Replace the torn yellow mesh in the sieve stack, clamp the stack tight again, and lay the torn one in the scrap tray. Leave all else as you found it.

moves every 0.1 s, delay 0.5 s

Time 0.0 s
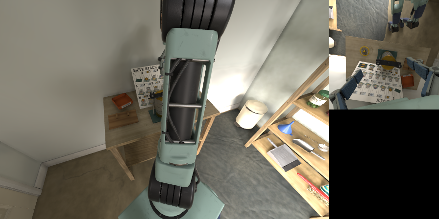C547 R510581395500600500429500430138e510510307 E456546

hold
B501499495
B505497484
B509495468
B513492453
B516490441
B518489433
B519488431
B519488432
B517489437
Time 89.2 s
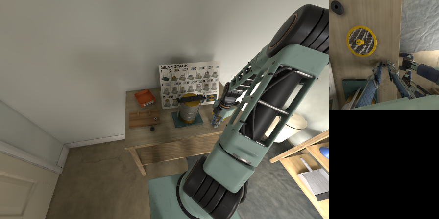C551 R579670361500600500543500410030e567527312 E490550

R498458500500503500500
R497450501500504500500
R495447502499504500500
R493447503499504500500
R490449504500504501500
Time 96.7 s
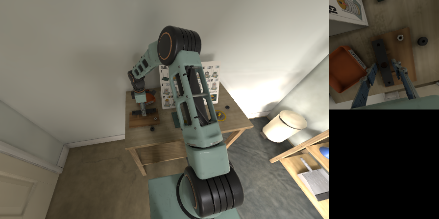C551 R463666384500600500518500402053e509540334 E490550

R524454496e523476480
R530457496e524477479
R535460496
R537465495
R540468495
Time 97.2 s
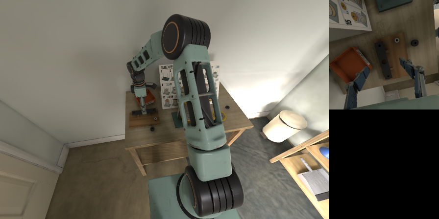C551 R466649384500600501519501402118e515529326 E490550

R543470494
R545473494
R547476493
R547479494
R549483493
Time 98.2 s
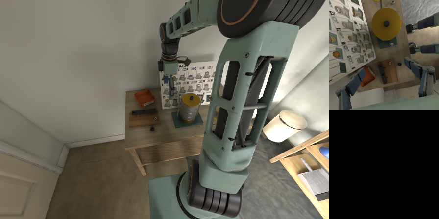C551 R509613378499600500519500402125e535510299 E490550

R517531498
R506536499
R499536500
R499533500500500500500
R500525500
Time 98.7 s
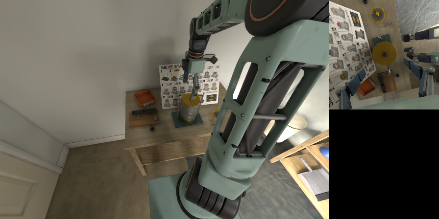C551 R534613375499600500519500402125e540509295 E490550

R500516500
R499507499
hold
R500500500
hold
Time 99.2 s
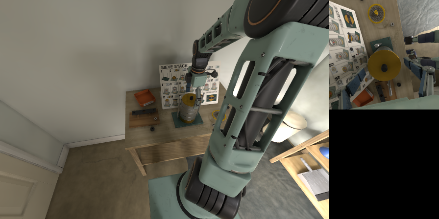C551 R537631375500600499519499402125e544513303 E490550

hold
hold
R500500501500500500469
hold
hold
hold
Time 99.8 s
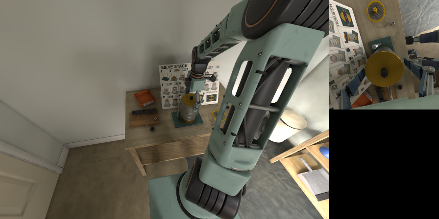C551 R537634375500600500519500402125e544513304 E490550

hold
hold
R500498500
R500490500
R500479500
R500466500
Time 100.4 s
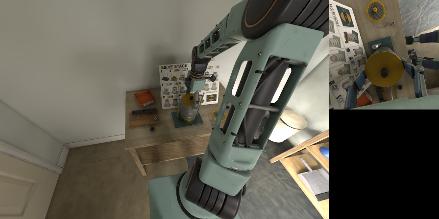C551 R537634375500600500519500402103e544513304 E490550

R500458500
R500455500
R498456499
R488461492
R476467484
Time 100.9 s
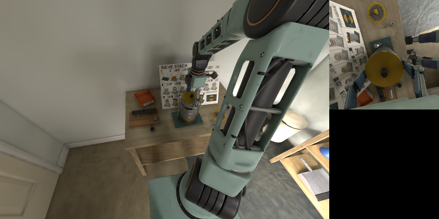C551 R537626375500600500519500402103e542511299 E490550

R465480477
R460495473
R460511473
R462523475
R468534478
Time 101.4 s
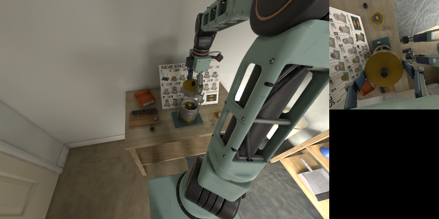C551 R532604371500600500519500402103e537506288 E490550

R473541481
R479545486500501501500
R483547489
R486550490
R489551492
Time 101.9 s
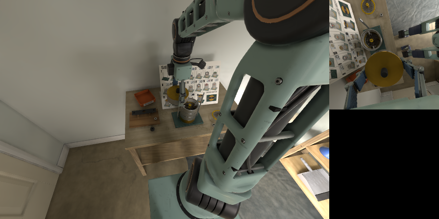C551 R512612357500600500519500402103e530504281 E490550

R492551495e503515539
R495551496e501519541
R497550498
R498548498
R499538499
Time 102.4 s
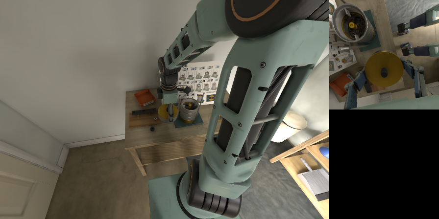C551 R502642351500600500518500402103e531508295 E490550

R500525500
R501515500
R500511500
R500505500
hold
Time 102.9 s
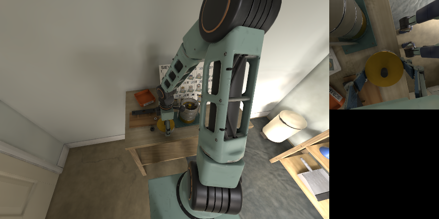C551 R501665350500600499518499402103e528519315 E490550

hold
R500502500500500500522
hold
hold
hold
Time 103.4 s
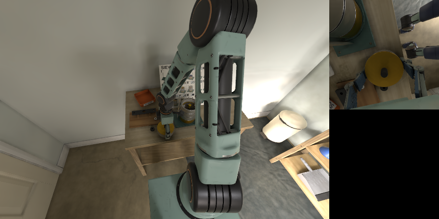C551 R501670350500600500518500402103e526522319 E490550

hold
hold
R500493500
R500483500
R500471500
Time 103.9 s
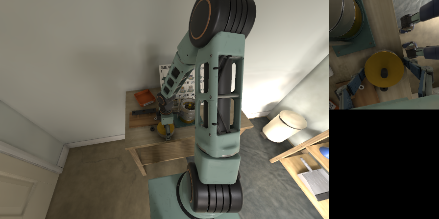C551 R501671350500600500518500402125e526522319 E490550

R501462500
R501455501500500500460
R501451502500500500460
R504449503499500500460
R508449506499500500460
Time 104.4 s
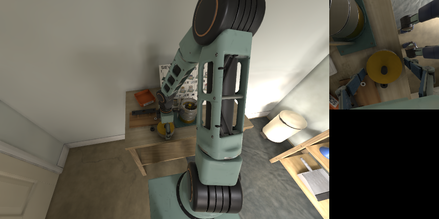C551 R501664350500600500518500402125e528518314 E490550

R512449509499500500460
R515450513499500500460
R520453517499500500460
R525458520499500500460
R531464524500500500467
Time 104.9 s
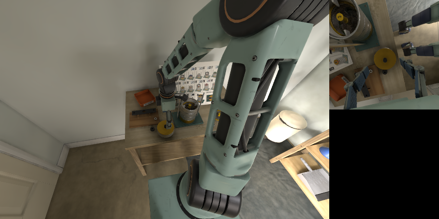C551 R503634352500600501518501402083e532507293 E490550

R536473527
R536491527
R533511526
R527529521499499499500
R517542514
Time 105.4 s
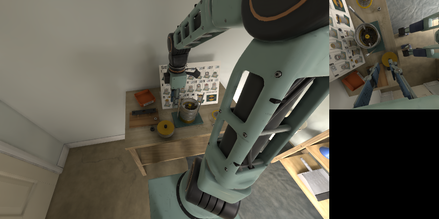C551 R515613361500600501519501402018e533504284 E490550

R508542508
R503534503
R501521500
R500508500501500500500
hold
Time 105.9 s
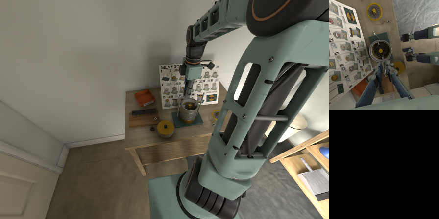C551 R530621373500600499519499402014e540509297 E490550

hold
R500509499
R500518499
R500520500
R500515501
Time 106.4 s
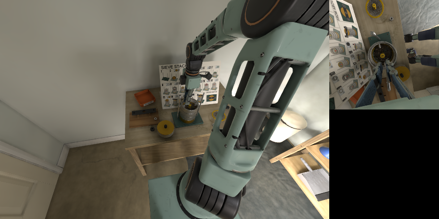C551 R531630374500600500519500402014e542512302 E490550

R500509500
hold
hold
R501499499500500500486
hold
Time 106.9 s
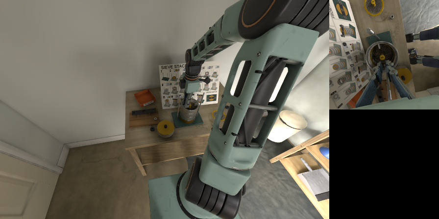C551 R531638374500600499519499402014e543514305 E490550

R500500500
hold
hold
hold
hold
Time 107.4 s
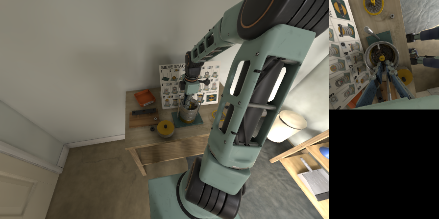C551 R531638373500600500519500402004e543514306 E490550

hold
R500489500
R500477500
R500465500
R500459500
R500456500
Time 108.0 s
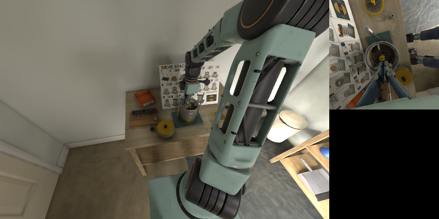C551 R531639374500600500519500402003e543514306 E490550

R499456499
R491460494
R480466488
R468476480
R460486473
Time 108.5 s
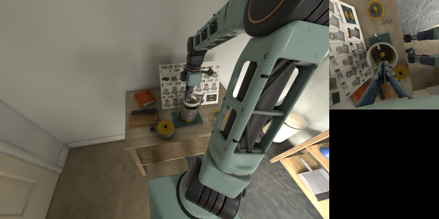C551 R531620373500600500519500402003e540509296 E490550

R457501471
R457513472
R462527475
R468536478
R475544483
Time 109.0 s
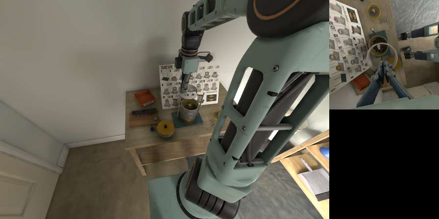C551 R518604365500600500519500402003e533504283 E490550

R481549487
R487552491
R491552494
R494551496
R496550497e500517538
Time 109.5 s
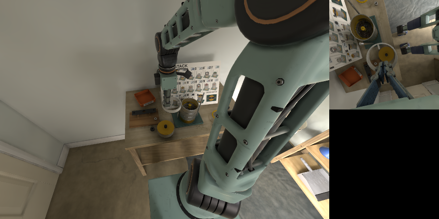C551 R499620352501600499519499402003e529504284 E490550

R499540499
R500528500
R500518500
R501512500501500500500
R500506500
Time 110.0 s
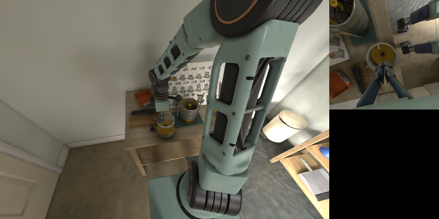C551 R494648349500600499519499402003e529512304 E490550

hold
R500502500
hold
R500502500500500500510
R500502500500500500508
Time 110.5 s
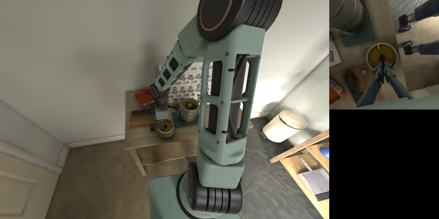C551 R494658349500600500519500402003e528516311 E490550

hold
hold
R501498500500500500521
R500488500
R500475501
R503460502
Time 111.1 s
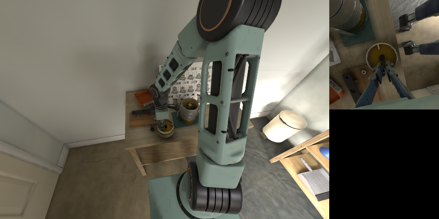C551 R494658348500600500519500402014e528516311 E490550

R507451503
R511448506
R516448511
R523452514
R529456517
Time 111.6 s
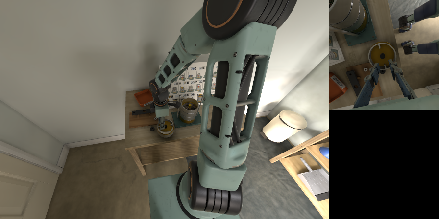C551 R495648349500600500519500402035e530511303 E490550

R535461521
R539467524
R543477526
R545488527
R546505527
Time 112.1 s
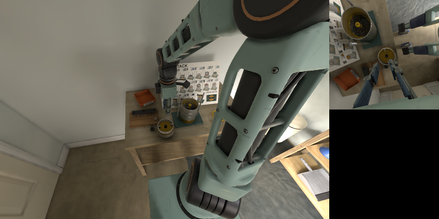C551 R505621355499600501520501402035e532505285 E490550

R541522524
R531538518
R519547512
R509547506
R503541502
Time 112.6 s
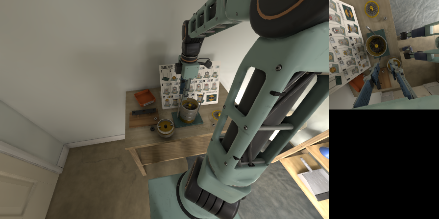C551 R527612369499600500520500402035e538506289 E490550

R500530499
R499519499
R499509500
hold
R500500500
